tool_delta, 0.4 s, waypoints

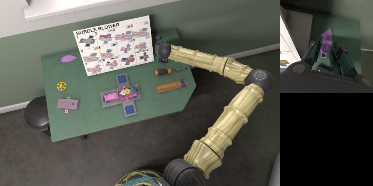R 122 1339 798, -5 82 57, 100 0 9, 30. Base. Camera 2141, 0 94 35, 100 0 0

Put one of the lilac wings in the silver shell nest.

R488501516500500500500 B500500500
